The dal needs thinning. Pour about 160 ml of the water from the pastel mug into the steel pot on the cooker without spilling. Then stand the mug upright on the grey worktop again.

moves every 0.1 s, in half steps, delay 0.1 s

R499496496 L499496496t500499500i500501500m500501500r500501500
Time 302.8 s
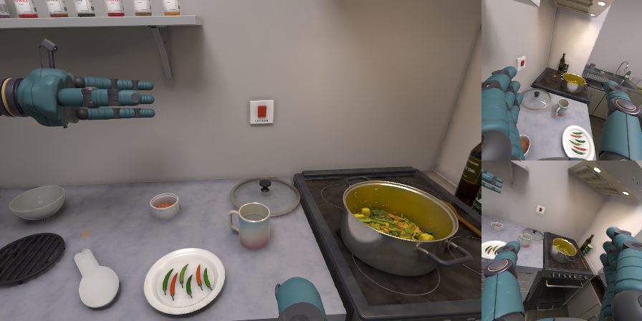C526 R537533276518508598590458487202t500381732i537616735m500616735r463616735e492425153 L438539412598507519521476405202t500620732i537383734m500383734r463383734e354431348

L502500495501500502500t500494500i500506500m500506500r500506500
L509508495501502504500t500488500i500512500m500512500r500512500
L521522493504506507500t500489500i500512500m500512500r500512500
L533540491506508511500t500491500i500511500m500511500r500511500
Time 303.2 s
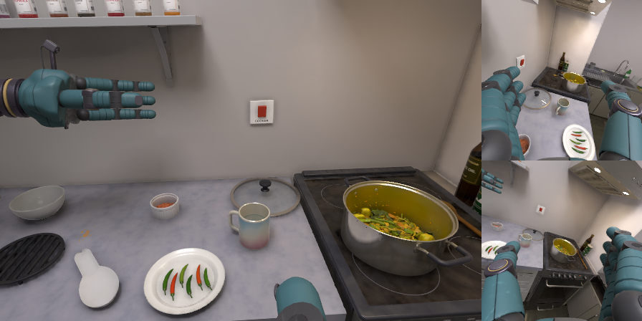C526 R537533276518508598590458487202t500381732i537616735m500616735r463616735e491425153 L440542411598509518519477405185t500609732i537395735m500395735r463395735e355431349

L545560491507510514500t500493500i500511500m500511500r500511500
L551576489508510516500t500494500i500511500m500511500r500511500
R499498496 L554590486508512518500t500494500i500511500m500511500r500511500
L554594486508510518500t500493500i500511500m500511500r500511500
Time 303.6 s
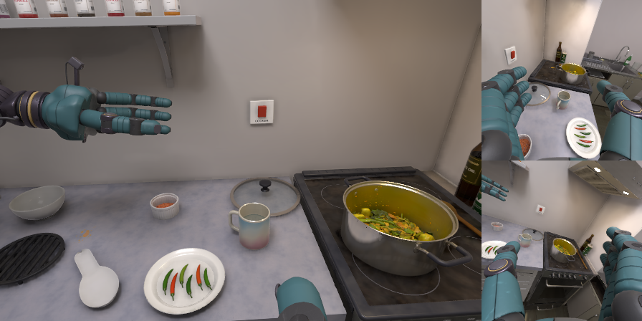C526 R537533276518508598590458487202t500381732i537616735m500616735r463616735e491425153 L450557410598518510513484402164t500601733i537409735m500409735r463409735e361438357

L554596486506510519500t500492500i500511500m500511500r500511500
L554594486506508519500t500491499i500511500m500511500r500511500
L554594486508508518500t500490499i500510500m500510500r500510500
L554594486508508518500t500490499i500505500m500505500r500505500
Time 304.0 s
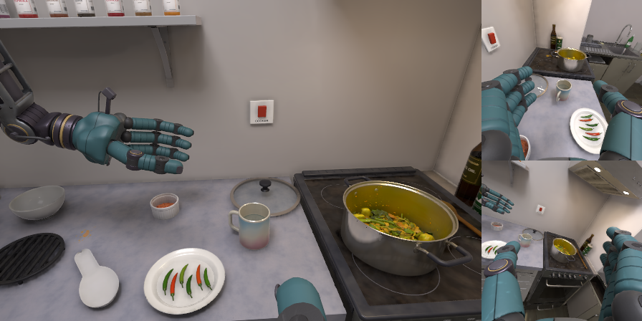C526 R537533276518508598590458487202t500381732i537616735m500616735r463616735e491425153 L461578407596528504507491401139t500590732i537423735m500423735r463423735e368448365

L555594488509510520500t500490500i500503500m500503500r500503500
L557590489510510522500t500489500i500502500m500502500r500502500
L556578489509510520500t500499500i500503500m500503500r500503500
L552564491508508518500t500492501i500507500m500507500r500507500
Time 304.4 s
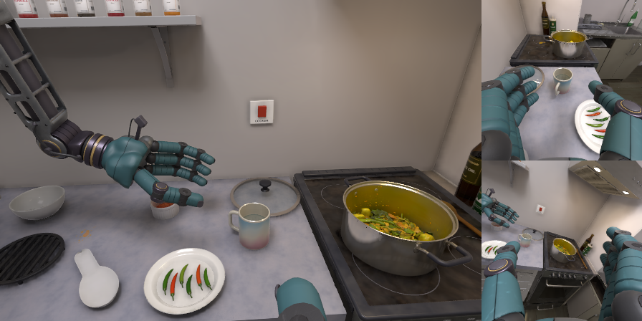C526 R537533276518508598590458487202t500381732i537616735m500616735r463616735e491425153 L473597405592539497499496400126t500580732i537426735m500426735r463426735e378458371

L539544495508506516500t500497500i500501500m500501500r500501500
L527526497505504513500t500493500i500501500m500501500r500501500
L512508498503500509500t500499500i500497500m500497500r500497500
L503500497
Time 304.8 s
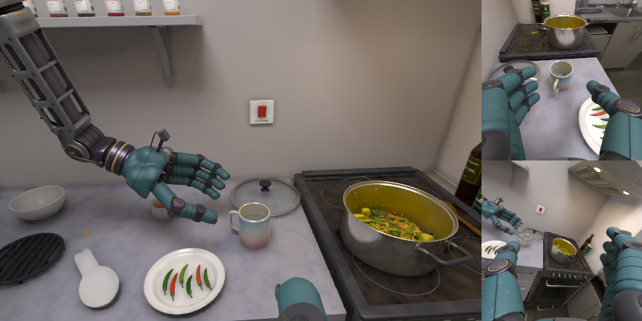C526 R537533276518508598590458487202t500381732i537616735m500616735r463616735e491425153 L479605405589546495495499400119t500576732i537428735m500428735r463428735e384460371

Lt500501500
hold
hold
hold
hold
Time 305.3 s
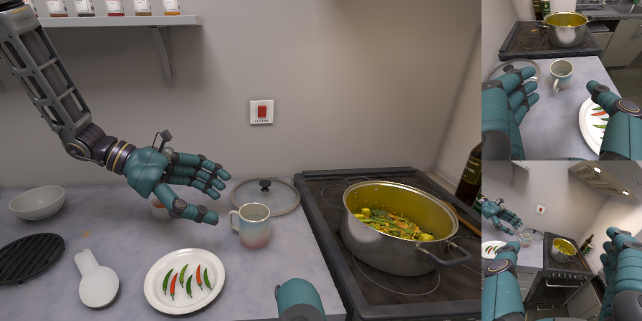C526 R537533276518508598590458487202t500381732i537616735m500616735r463616735e491425153 L479605404588547496496500400121t500576732i537427735m500427735r463427735e384459371

L499494496
L498492494
hold
L499494496
hold
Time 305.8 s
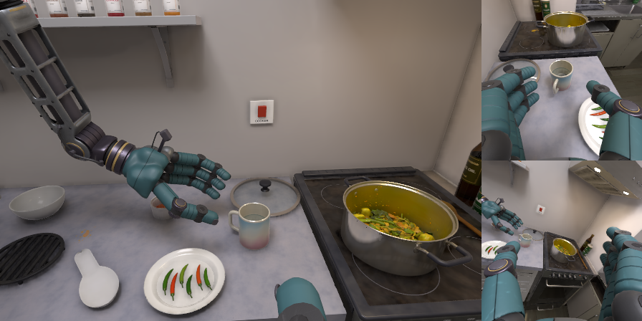C526 R537533276518508598590458487202t500381732i537616735m500616735r463616735e491425153 L479604404588547496496500400121t500576732i537427735m500427735r463427735e384459371

hold
L506502498t500496500i500504500m500504500r500504500
L516512497i500505500m500505500r500505500
L533528497t500496500
L547542496t500496500i500505500m500505500r500505500
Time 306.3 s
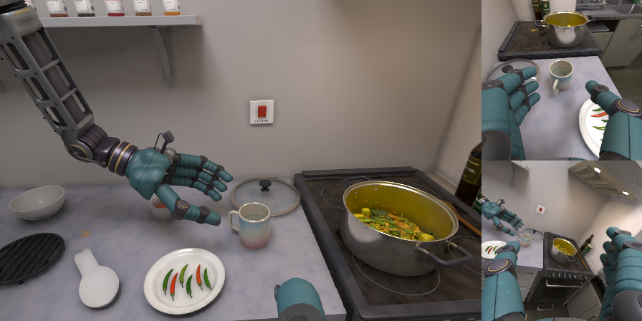C526 R537533276518508598590458487202t500381732i537616735m500616735r463616735e491425153 L482607404588547496495500400114t500573732i537431735m500431735r463431735e386462372

L561554494t500496500i500505500m500505500r500505500
L568558496t500496500i500505500m500505500r500505500
L566554494t500496500i500505500m500505500r500505500
L559544494t500496500i500505500m500505500r500505500
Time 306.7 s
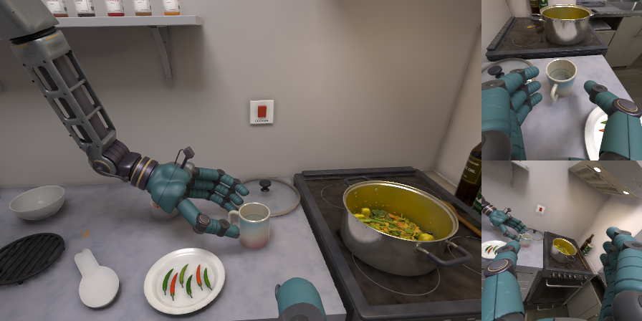C526 R537533276518508598590458487202t500381732i537616735m500616735r463616735e491425153 L495619404588547495494499400104t500569732i537437735m500436735r463436735e394474376

L549532494t500495500i500505500m500505500r500505500
L541524497t500495500i500505500m500505500r500505500
L528518497t500495500i500505500m500505500r500505500
L522510497t500495500i500505500m500505500r500505500
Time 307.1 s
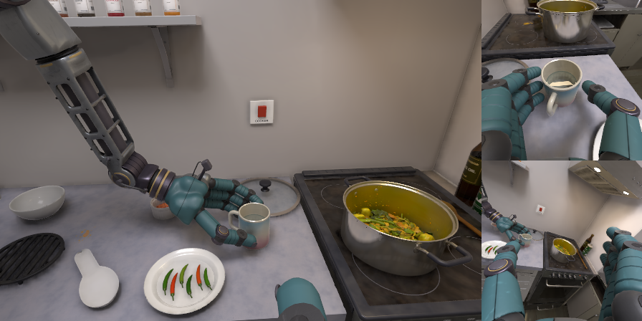C526 R537533276518508598590458487202t500381732i537616735m500616735r463616735e491425153 L504625403588547495495499400093t500564732i537442735m500442735r463442735e399480377

Lt500495500i500505500m500505500r500505500
L503496497t500495500i500505500m500505500r500505500
Lt500495500i500505500m500505500r500505500
Lt500495500i500505500m500505500r500505500
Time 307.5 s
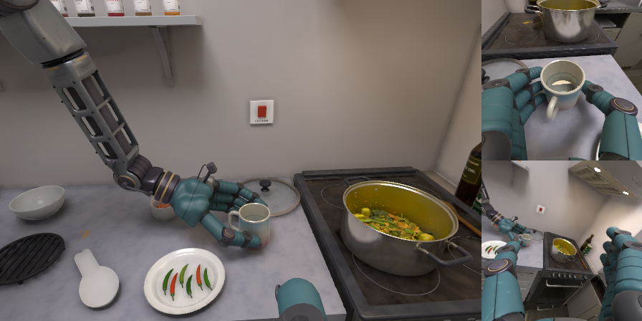C526 R537533276518508598590458487202t500381732i537616735m500616735r463616735e491425153 L505626403588547496496500400083t500559732i537448735m500448735r463448735e400481377

Lt500500499i500505500m500501500r500505500
Li500506500r500501500
L499496498i500506500
Li500506500
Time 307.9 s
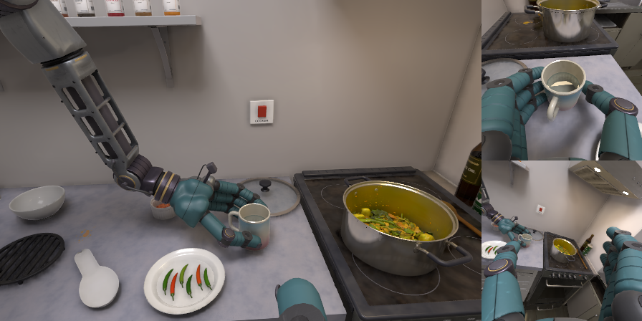C526 R537533276518508598590458487202t500381732i537616735m500616735r463616735e491425153 L506626403588547496496500400083t500560732i537455735m500448735r463450735e400481377

Li500501499m500501499r500501499
Lt500491499i500504499m500505499r500505499
Lt500482497i500508498m500509498r500509498
Lt500477496i500511498m500511498r500511498
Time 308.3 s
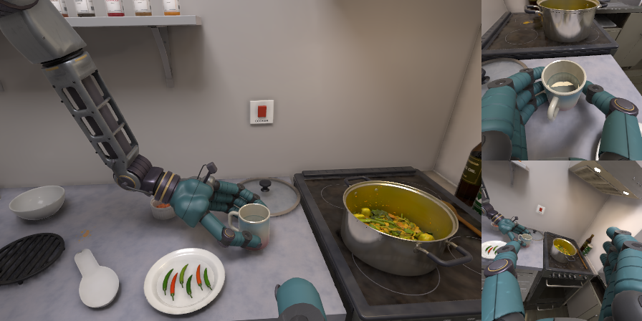C526 R537533276518508598590458487202t500381732i537616735m500616735r463616735e491425153 L505626403588547496496500400080t500558731i537456735m500450734r463451734e400481377

L499488498m500511498r500511498
L501480497t500478496i500512497m500512498r500513498
L501462497
L502450495
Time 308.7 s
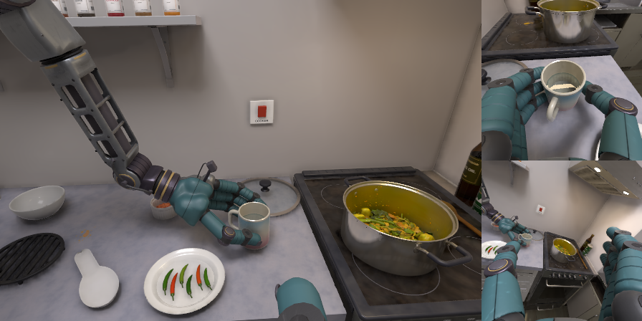C526 R537533276518508598590458487202t500381732i537616735m500616735r463616735e491425153 L506624403588547496496500400079t500557731i537456734m500450734r463452734e400478376

L505440496
L508442497500502500500
L508456497e508474487
L505470496
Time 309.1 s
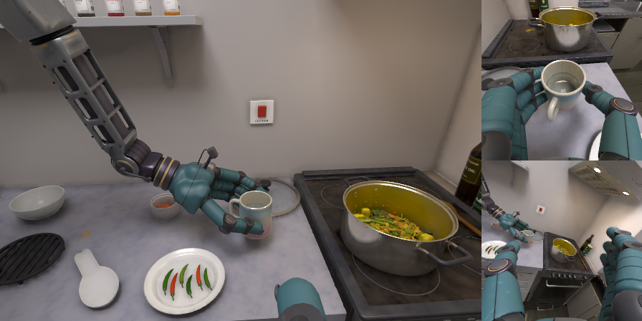C526 R537533276518508598590458487202t500381732i537616735m500616735r463616735e491425153 L507614403588547496496500400079t500557731i537456734m500450734r463452735e399470373

L503484497
hold
hold
hold
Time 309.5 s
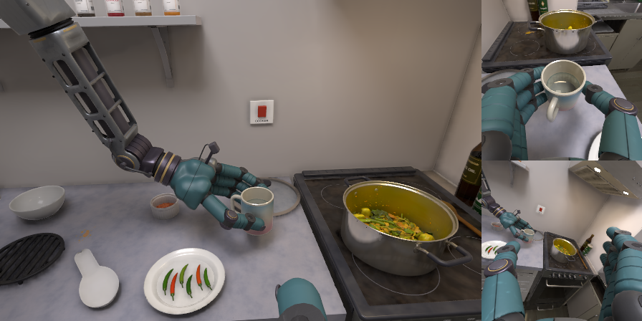C526 R537533276518508598590458487202t500381732i537616735m500616735r463616735e491425153 L508613403588547496495500400079t500557731i537456734m500450734r463452735e400469373

hold
L503484497
L508474497
L518454498
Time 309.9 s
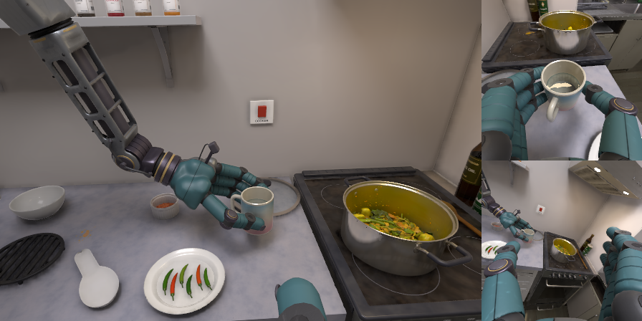C526 R537533276518508598590458487202t500381732i537616735m500616735r463616735e491425153 L508611403588547496495500400079t500557731i537456734m500450734r463452735e399468372

L531440498500498500500
L554424498500496500500
L573420498501494502500
L590424499503492501500
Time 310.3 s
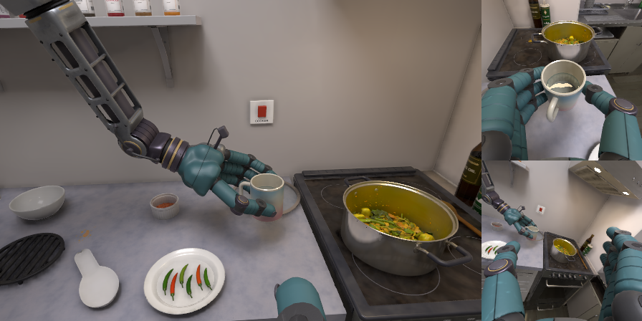C526 R537533276518508598590458487202t500381732i537616735m500616735r463616735e491425153 L518599404588547498498499400079t500557731i537456734m500450734r463452735e401459367

L599434500504490501500
L604444500508490499500
L608450501515494499500
L610458500522498501500
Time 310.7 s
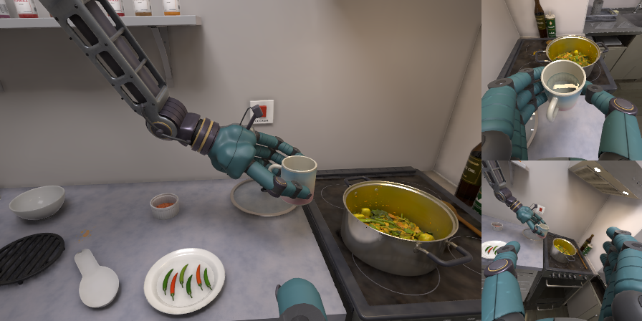C526 R537533276518508598590458487202t500381732i537616735m500616735r463616735e491425153 L539588404588548505503504400079t500557731i537456734m500450734r463452735e409455362

L613464502528500501500
L613472502532500502500
L612478500535502503500
L612484500535502505500
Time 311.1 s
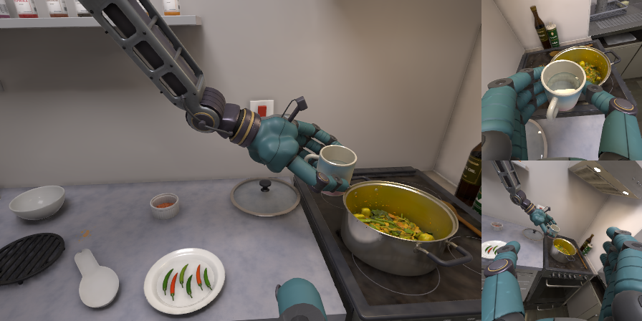C526 R537533276518508598590458487202t500381732i537616735m500616735r463616735e491425153 L562583405587548512500524403079t500557731i537456734m500450734r463452735e423457356

L613486502535504505500
L611488502535506505500
L602490507535508505500
L585492507534510505500
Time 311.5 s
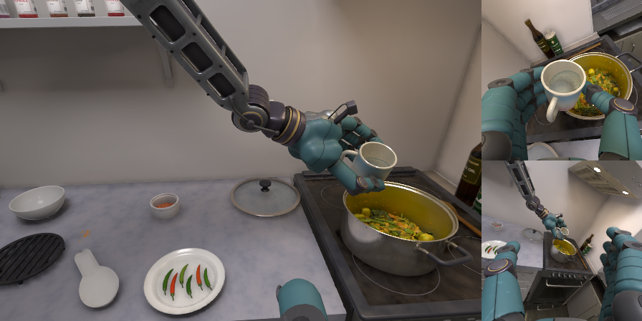C526 R537533276518508598590458487202t500381732i537616735m500616735r463616735e491425153 L585582406586548518493545411079t500557731i537456734m500450734r463452735e439463348

L563494506534512505500
R496496499 L538494506532514506500
L518494504529512505500
L506494504527512504500
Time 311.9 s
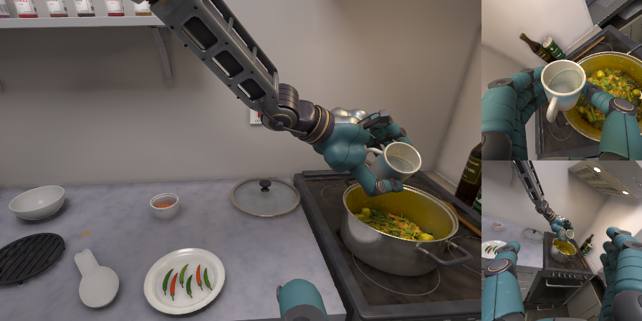C526 R537533276518508598590458487202t500381732i537616735m500616735r463616735e491425153 L595582408585548519482562424079t500557731i537456734m500450734r463452735e447467344

L502496499522510503500
L498498501518508504500
L501496497516506503500
L498496501513506502500
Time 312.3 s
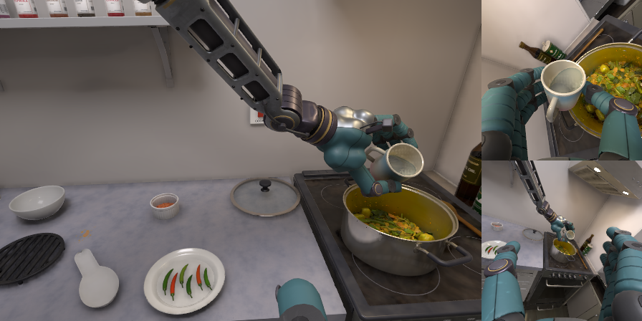C526 R537533276518508598590458487202t500381732i537616735m500616735r463616735e491425153 L595582408585548520475571434079t500557731i537456734m500450734r463452735e450467341

L499494498511506502500
R497496499 L497494499511506502500
L499494496511506502500
L499498496511504502500
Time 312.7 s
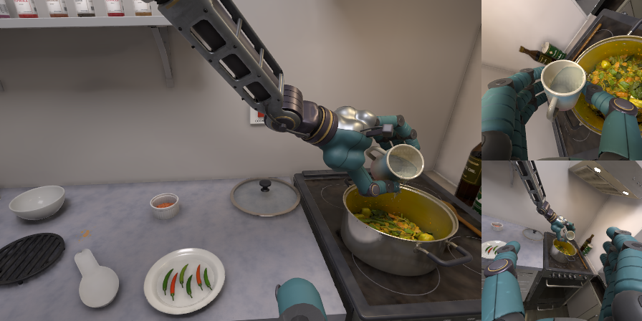C526 R537533276518508598590458487202t500381732i537616735m500616735r463616735e491425153 L596582407586548520471576441079t500557731i537456734m500450734r463452735e451467340

L499496498511504502500
L499496498511506502500
L497496499511506502500
L501496496511506502500
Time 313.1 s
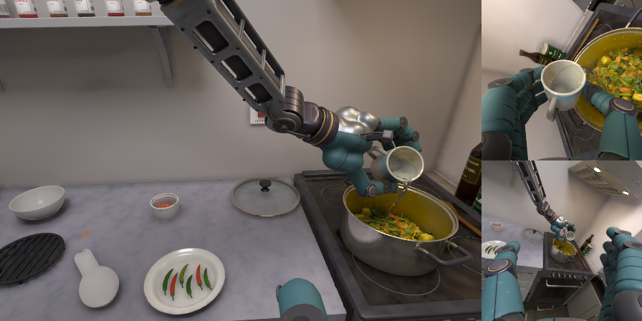C526 R537533276518508598590458487202t500381732i537616735m500616735r463616735e491425153 L596583407586548520468579449079t500557731i537456734m500450734r463452735e453468338

L501496496511506502500
L499498496511506502500
L497498497511504502500
L499498496511504502500
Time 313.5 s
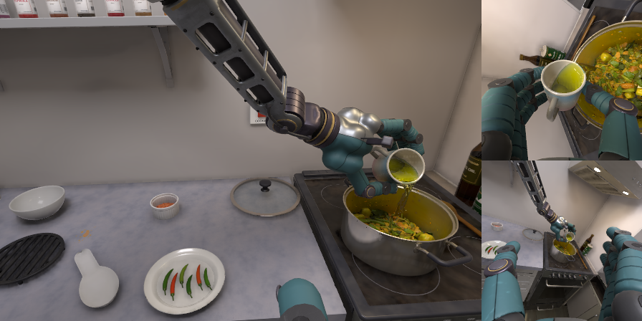C526 R537533276518508598590458487202t500381732i537616735m500616735r463616735e491425153 L597583407586548520464583457079t500557731i537456734m500450734r463452735e454468337

L501496496509506501500e505512502
L499498496510506503500
L497496499510506503500
L499496496509506501500
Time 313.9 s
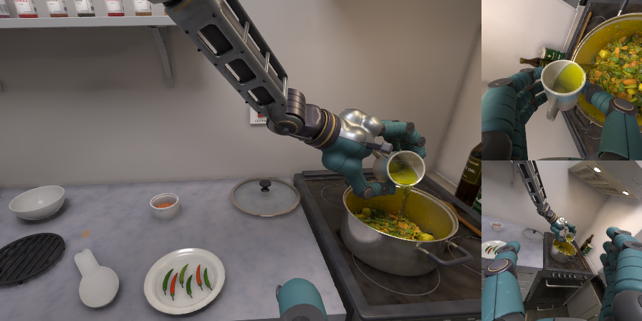C526 R537533276518508598590458487202t500381732i537616735m500616735r463616735e491425153 L597584406585548520461585464079t500557731i537456734m500450734r463452735e455468336

L497496497509504501500
L498496494509504501500
L500494494511504502500
L499494498509504501500
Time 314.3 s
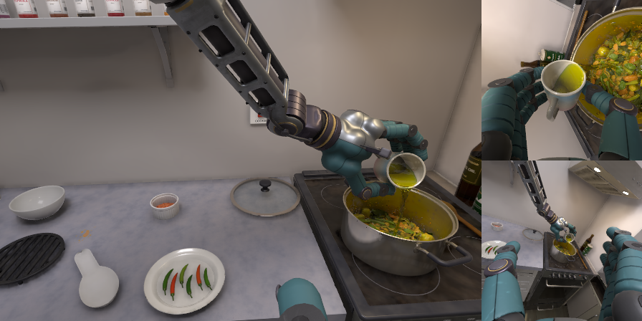C526 R537533276518508598590458487202t500381732i537616735m500616735r463616735e491425153 L597584406586548520459586471079t500557731i537456734m500450734r463452735e456468335

L497494499507504502500
hold
hold
L497496497
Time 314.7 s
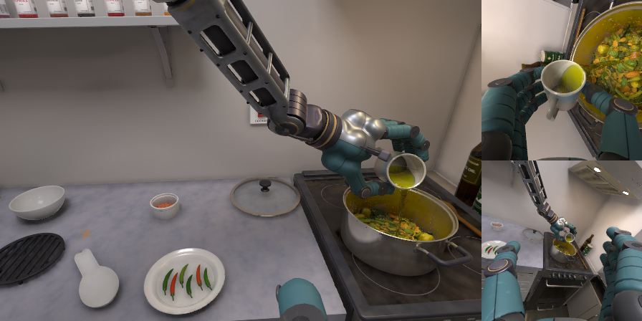C526 R537533276518508598590458487202t500381732i537616735m500616735r463616735e491425153 L597584406586548520457587474079t500557731i537456734m500450734r463452735e457468334

hold
hold
hold
hold
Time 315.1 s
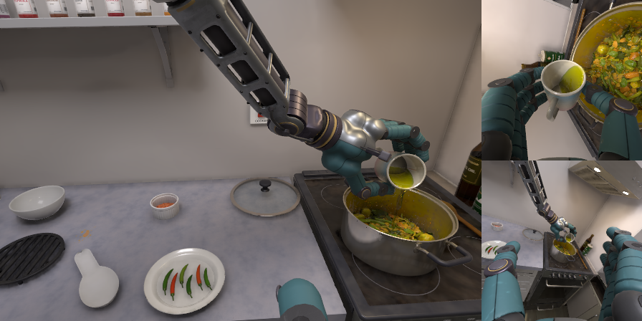C526 R537533276518508598590458487202t500381732i537616735m500616735r463616735e491425153 L597584406586548520458587474079t500557731i537456734m500450734r463452735e457468334

hold
hold
hold
L496494499497498499500
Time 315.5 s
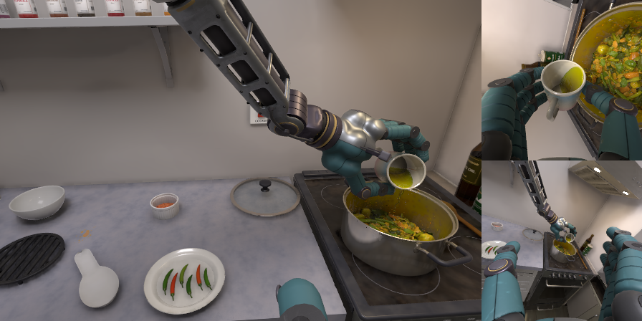C526 R537533276518508598590458487202t500381732i537616735m500616735r463616735e491425153 L597584406586548520458587474079t500557731i537456734m500450734r463452735e457468334

L496494501493496498500
L495494504486492496500
L493492504479488494500
L491490505472486493500
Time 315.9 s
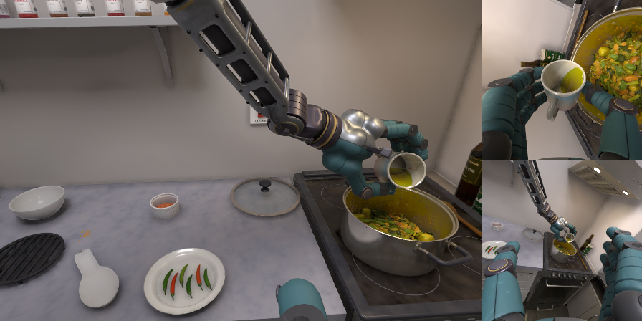C526 R537533276518508598590458487202t500381732i537616735m500616735r463616735e491425153 L597584406585548520461585464079t500557731i537456734m500450734r463452735e455468336

L491488505470484493500
L489488504470484493500
L484490501470484493500
L470490500470484491500
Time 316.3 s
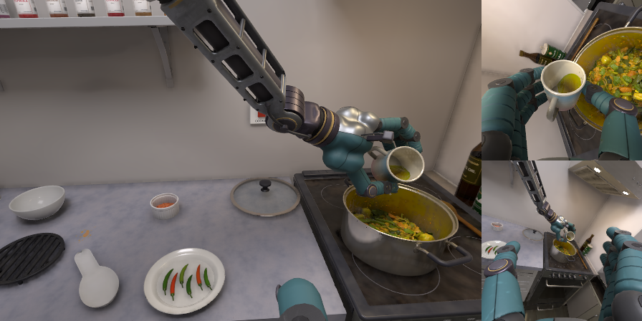C526 R537533276518508598590458487202t500381732i537616735m500616735r463616735e491425153 L595582407585548520471577443079t500557731i537456734m500450734r463452735e452467339

L453490499470486491500
L429490497470486491500e452476531
L410492495470488493500
L395496496470490493500
